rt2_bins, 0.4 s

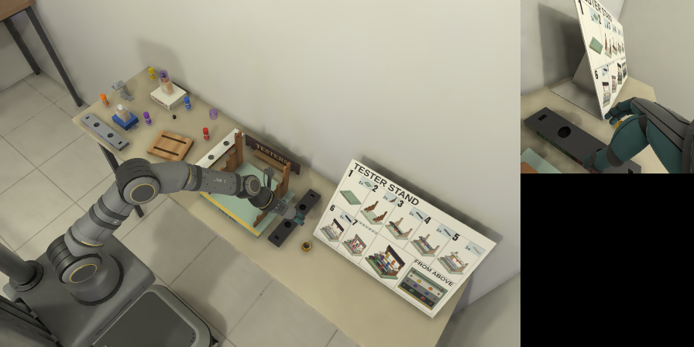R 587 -293 75, 42 1 -91, 1 -100 0, 62, tips 13 2 104, 18 76 105, 3 76 105. Base. Camera 63 -589 1171, 44 36 -83, 64 -77 0

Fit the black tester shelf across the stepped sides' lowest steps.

0 128 128 127 128 128 128 58 128 128 128 128 128 128 128 128 128 128 128 128
